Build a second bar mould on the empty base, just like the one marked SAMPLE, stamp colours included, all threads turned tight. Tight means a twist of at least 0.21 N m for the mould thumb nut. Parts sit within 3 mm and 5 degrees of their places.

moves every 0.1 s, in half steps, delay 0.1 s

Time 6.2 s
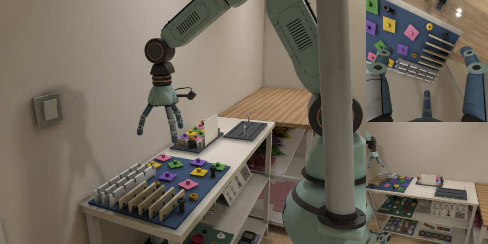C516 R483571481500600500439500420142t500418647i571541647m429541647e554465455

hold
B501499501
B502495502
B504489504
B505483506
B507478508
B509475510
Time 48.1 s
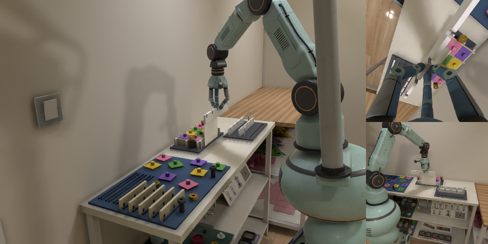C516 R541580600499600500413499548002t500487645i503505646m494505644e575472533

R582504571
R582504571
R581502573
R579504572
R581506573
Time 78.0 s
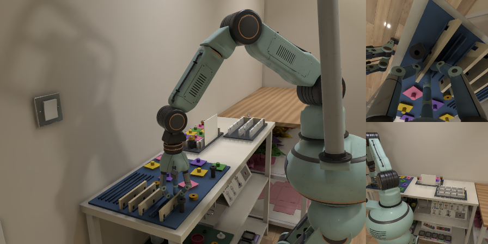C516 R489620468500600500412500548014t500486647i513508647m486508647e545495493

Rt500500499i494496499
Ri494495499
Ri494495499m499500500
Rt500513494i486490490m514491492
Rt500525486i474483477m527484480
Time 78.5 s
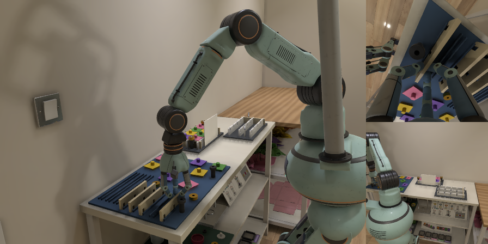C516 R489620468500600500412500548010t500485647i507506648m487508647e545495493

Rt500533478i467479464m535480469
Rt500531478i470479467m531481471
R498498499t500531478
R498492499t500530479i469479466
R500486500
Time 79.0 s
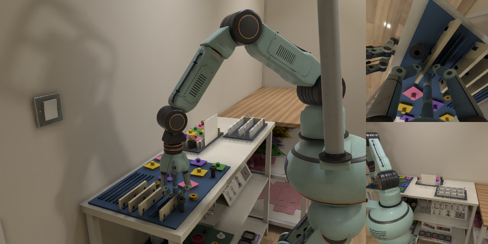C516 R489620468500600500412500548002t500488646i503505646m494505644e545495493

R500474500
R500462500
R500448500
R501438503
R507438516500504500500
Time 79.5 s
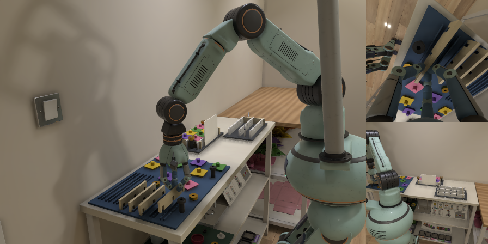C516 R489611468500600500412500548002t500488646i503505646m494505644e548490494

R517444530500508500500
R530454553499512497500
R542462573499516497500
R549472589500520500500
R550482594500522500500
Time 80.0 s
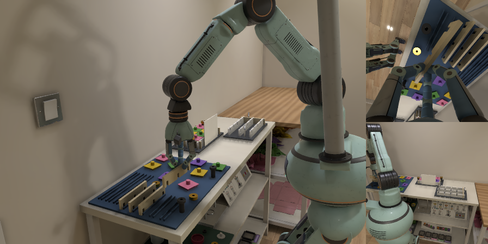C516 R496597479500600499417500556002t500488646i503505646m494505644e558478502

R552490595501524498500
R554496596501524498500
R554500596503522499500
R554502596503522499500
R554502596501522498500
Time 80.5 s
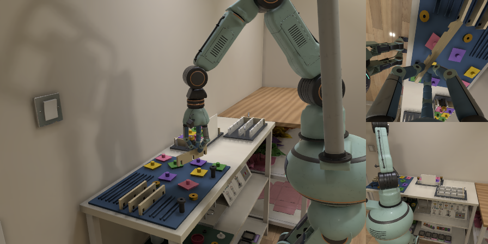C516 R510594505500600499431500572002t500488646i503505646m494505644e570469515

R554502596501522498500
R554502596501522498500
R554502596503522499500
R552502595502522501500
R553502598500524500500
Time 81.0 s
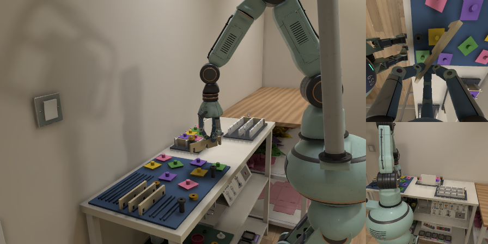C516 R525595532500600499448500585002t500488646i503505646m494505644e579465525

R553502598501522498500
R553504598503522499500
R554504596503522499500
R554502596503522499500
R553502598501522498500
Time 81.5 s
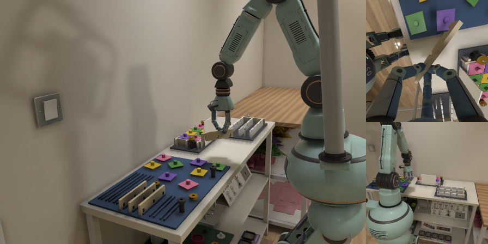C516 R541596559499600499467501595002t500488646i503505646m494505644e585463533

R554504601501524498500
R553504598503524499500
R554504596503522499500
R553502598501522498500
R552502600501522498500
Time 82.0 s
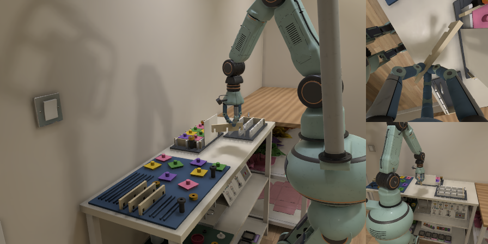C516 R556597585499600499489501599002t500488646i503505646m493505644e588465544

R553504598503522499500
R553504598503522499500
R553504598501522498500
R552504600501522498500
R553504598501522498500
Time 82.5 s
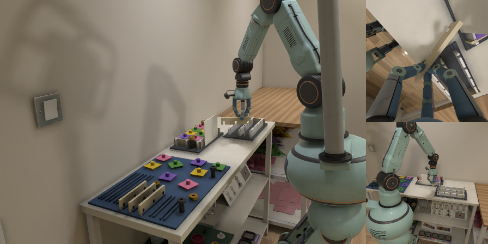C516 R571597612499600499510501599002t500488646i503505646m493505644e592471558

R555504599503522499500
R555504599503524499500
R554504596501524498500
R552504595501522498500
R550508594503520499500
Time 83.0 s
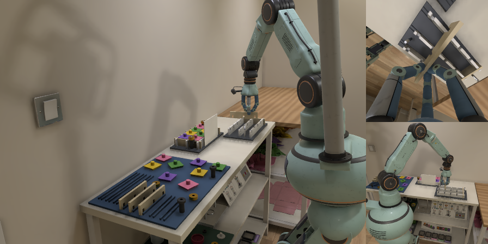C516 R586598639499600499532501595002t500488646i503505646m493505644e597480574

R546512585503518499500
R540514572503518499500
R530520553503514499500
R519524536502508501500
R510522519
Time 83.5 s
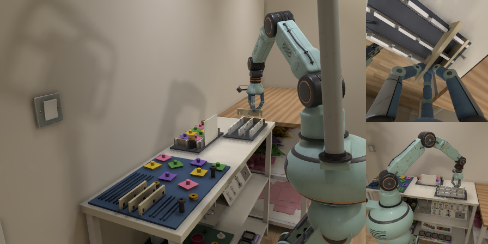C516 R598601660500600500547500588002t500488646i503505646m493505644e603492587

R503518504
R498510499501500498500
R498504499
R500502500
hold
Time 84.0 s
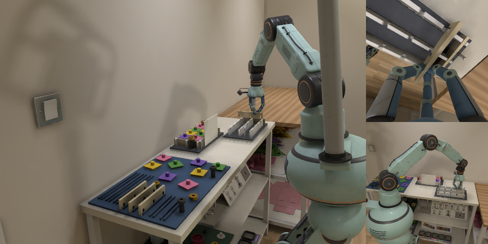C516 R599605662500600500549500587002t500488646i503505646m493505644e604496590

hold
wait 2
R500502500
R500504500501496503500
R498506499500494504500
R498508499500494504500
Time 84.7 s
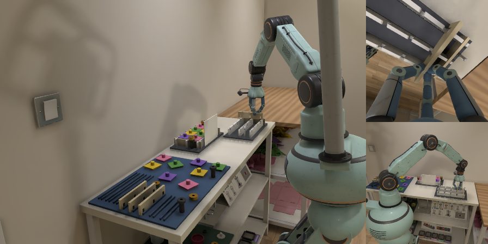C516 R599606662499600501547500588002t500488646i503505646m493505644e604496590

R500510500501494503500
R500512500
R500512500
R498510499
R498510499
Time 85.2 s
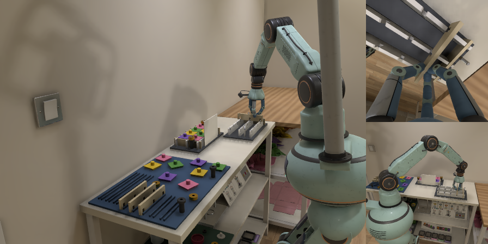C516 R599609662497600501544501590002t500488646i503505646m493505644e604497591

R500510500
R500510500
R500510500
R500512500
R500510500
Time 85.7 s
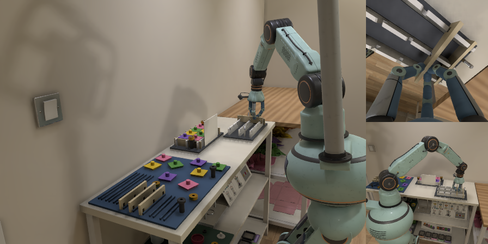C516 R598612662497600501544501590002t500488646i503505646m493505644e604499592

R500510500
R500510500
R500510500
R500510500i469479467
R500510500
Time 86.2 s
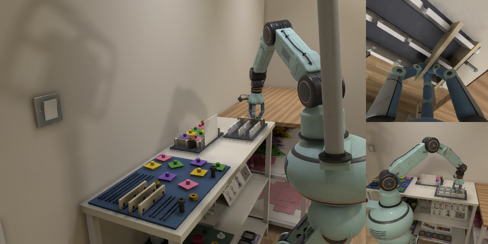C516 R598615662497600501544501590002t500488646i503505645m493505644e604500593

R500512500
R500512500
R500510500
R500506500
hold
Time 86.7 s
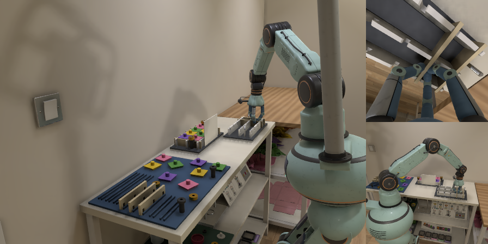C516 R598618662497600501544501590002t500488646i503505646m493505644e604502594

hold
Rt500516491i482488486m517489488
R500502500t500500501i499500500m501500500
Rt500498500i502501500m498501500
R500500500t500496500i503502500m497502500
Rt500494499i509504499m496502500
R500498500t500494499i510503500m494502501
R500496500t500498500i511502500m493502502
Ri509501501m492502502
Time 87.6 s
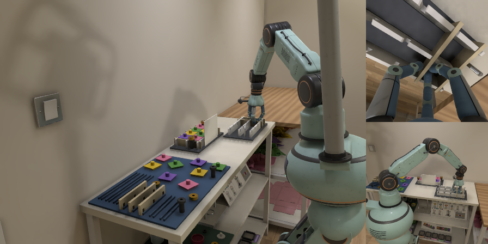C516 R598618662497600501544501590014t500481646i509509645m489508644e604502593

Ri509500502m492502503
R500500500
Ri508501503m492502503
Ri508501502
Ri508501502
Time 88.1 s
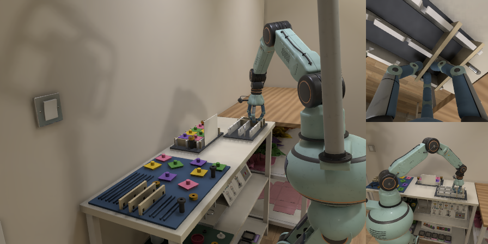C516 R598617662497600501544500590019t500481646i515509645m486509646e604501593

R500496500i508501503m492501502
R500486500t500499500i510502503m491502502
R499472497m492502502
R493460492500498500500i506502502
R481458473500494500500i499501500m501500500
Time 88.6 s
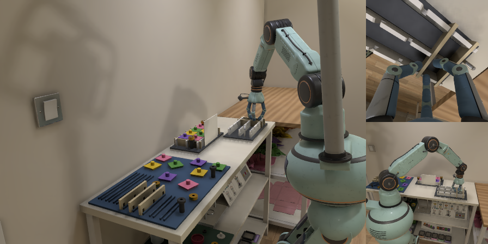C516 R598612662497600501544500590031t500481646i523510648m478511648e604499592

R469464453500490500500i495500499m505499499
R456472434500484500500i494499498m506499498
R446482420498480499500i495499499
R441490412498480499500
R439496411498480499500
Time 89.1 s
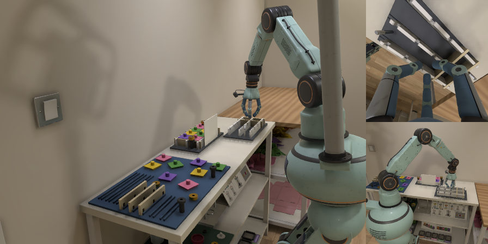C516 R587604645498600501532500595025t500480646i518510647m482510647e599487581

R439498409498478499500
R440498410497478501500
R439500411499478502500
R438500410500478500500
R439500409498480499500
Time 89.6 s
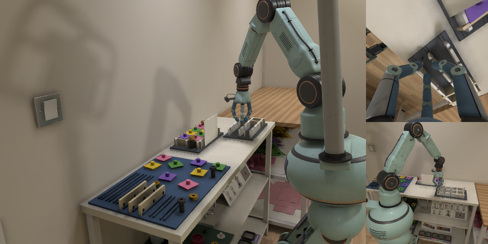C516 R570604620498600501511500599024t500480646i517510647m482510646e591477567

R440500410497480501500
R439500411497478501500
R439500411498478499500
R439500411500480500500
R439500409499480502500
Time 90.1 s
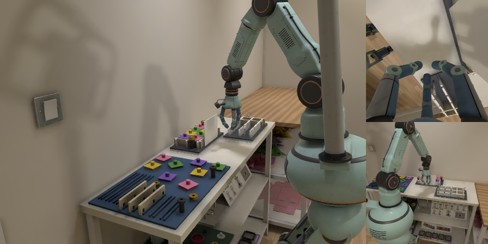C516 R553604595499600500491500600024t500480646i517510647m482510646e583472554

R439500409497478501500
R439500409497478501500
R439502411499478502500
R439502411500478500500
R439502411498478499500
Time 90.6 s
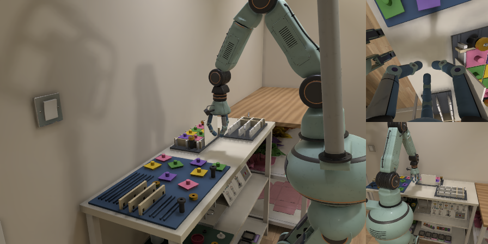C516 R536604570499600500470500596024t500480646i517510647m482510646e577470543

R438502410497480501500
R438502410499480502500
R439502409499478502500
R439502411497478501500
R438502410498478499500
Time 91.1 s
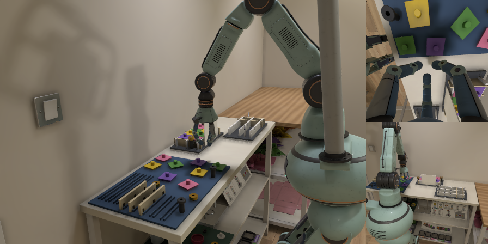C516 R519605545499600500451500587024t500480646i517510647m482510646e569472532

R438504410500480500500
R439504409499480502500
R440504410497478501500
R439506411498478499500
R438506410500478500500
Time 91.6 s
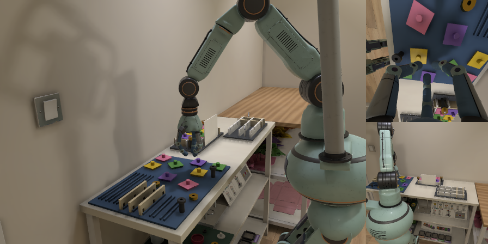C516 R502606520500600500435500576024t500480646i517510647m482510646e559477522

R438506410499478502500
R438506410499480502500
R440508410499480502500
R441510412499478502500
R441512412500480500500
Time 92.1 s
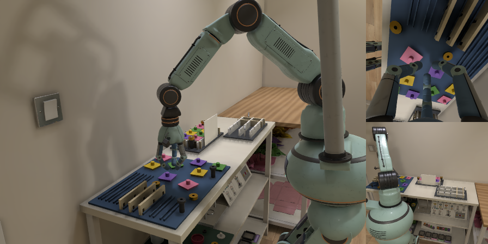C516 R485608495500600500421500561024t500480646i517510647m482510646e549486509

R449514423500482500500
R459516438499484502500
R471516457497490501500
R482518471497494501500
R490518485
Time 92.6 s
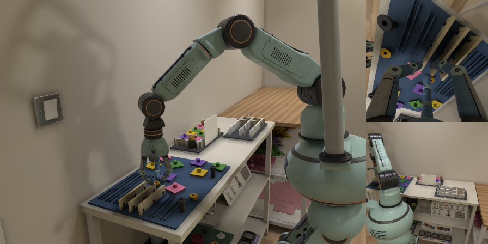C516 R474612478501600500413501549024t500480646i517510647m482510646e541498499

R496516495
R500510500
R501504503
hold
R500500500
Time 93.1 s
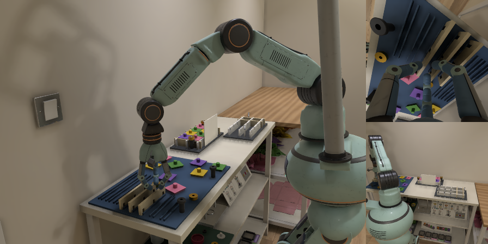C516 R473615477500600500413500548024t500480646i517510647m482510646e540501498

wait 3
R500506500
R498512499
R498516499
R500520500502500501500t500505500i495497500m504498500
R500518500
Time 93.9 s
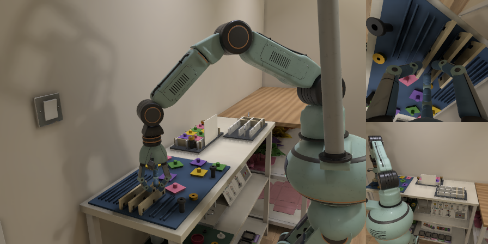C516 R472617477500600500413500548024t500480646i517510647m482510646e539503498

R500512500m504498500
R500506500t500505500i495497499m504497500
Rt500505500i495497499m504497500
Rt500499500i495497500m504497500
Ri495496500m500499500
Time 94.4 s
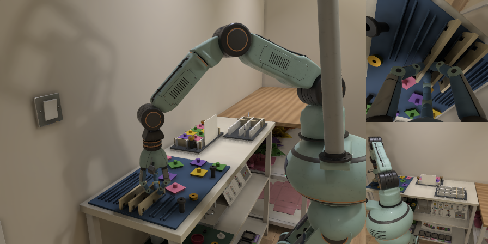C516 R473620477500600501413500548012t500486647i511507647m487508647e538504497

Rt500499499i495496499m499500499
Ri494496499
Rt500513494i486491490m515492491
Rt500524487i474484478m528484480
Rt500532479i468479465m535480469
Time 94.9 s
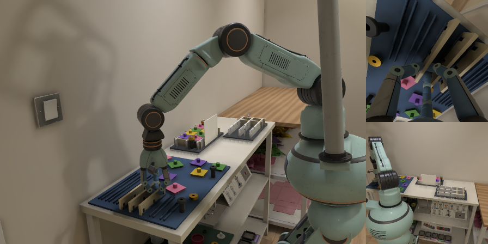C516 R472620477500600501413500549007t500485647i505505647m489506645e538504497

Ri470479468m531481471
Rt500529480i469480467
R500494500
R500486500
R500474500
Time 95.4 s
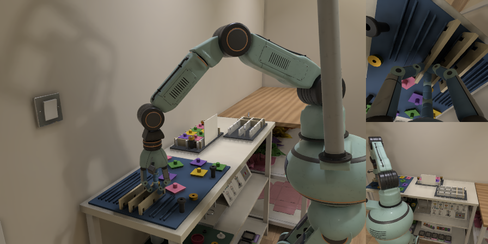C516 R473619477500600501413500548002t500487646i504505645m494505643e538504497

R501464503
R509454512500502500500
R518446526500506500500
R533444548498512499500
R545446566499518497500
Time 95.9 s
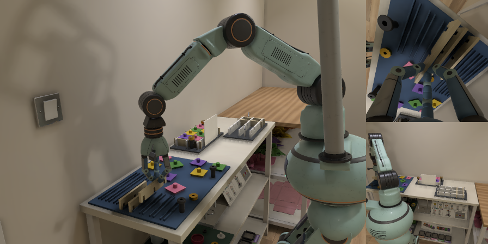C516 R474609480499600501414499550002t500487646i504505645m494505643e543496500

R552454579501522498500
R556462584500522500500
R560468586500522500500
R558472585501522498500
R559476588501522498500
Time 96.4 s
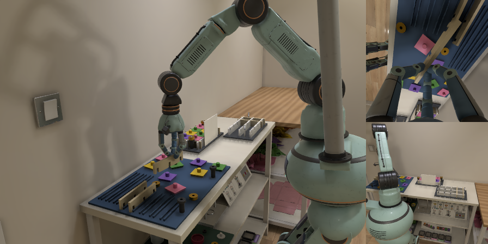C516 R489597501499600500425500566002t500487646i504505645m494505643e556479512

R559478588501522498500
R561480589501524498500
R559482588501524498500
R561484589501524498500
R561486589501522498500
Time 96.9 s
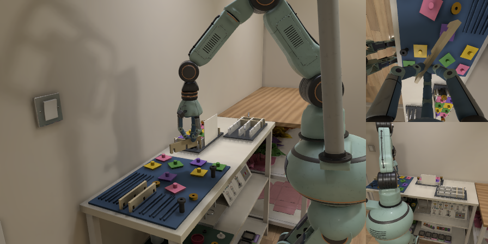C516 R506591525499600500441500581002t500487646i504505645m494505643e570469522

R559486588501522498500
R559488588501524498500
R562488590503524499500
R562488590503524499500
R560490590501522498500
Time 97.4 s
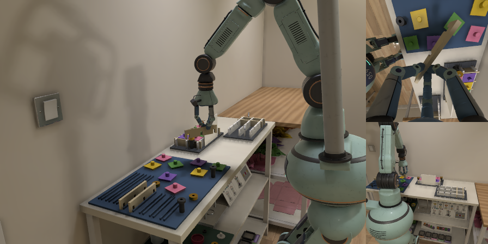C516 R523587549499600500461500592002t500487646i504505645m494505643e582464529

R558490589501522498500
R560492590501524498500
R561492591501524498500
R561492591501524498500
R560494590503524499500
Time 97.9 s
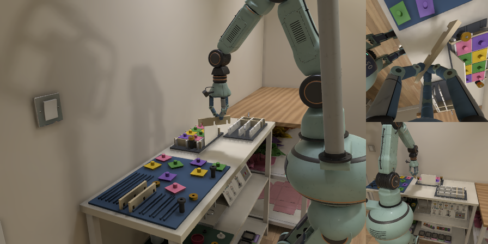C516 R540585574499600499482501598002t500487646i504505645m494505643e589462535

R560496590503522499500
R561496591501524498500
R561498591501524498500
R559500592501522498500
R560502590501522498500
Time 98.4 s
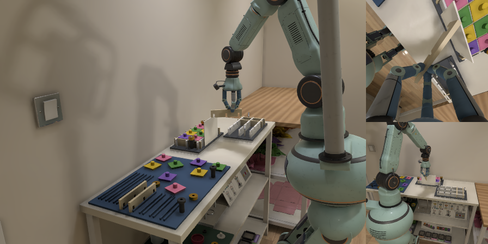C516 R557583598499600499505501600002t500487646i504505645m494505643e592464544

R561506591503524499500
R561508591503524499500
R560512590501524498500
R560516590501522498500
R560522590501522498500
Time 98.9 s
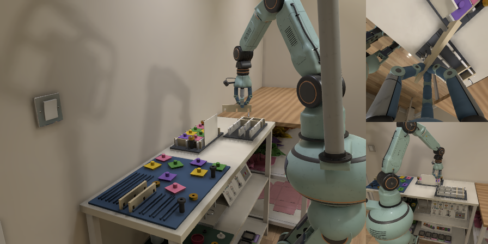C516 R574585623499600499527501596002t500487646i504505645m494505643e595469558

R557532587503522499500
R554542580503522499500
R544552568503518499500
R532558550503512499500
R519556531503508499500
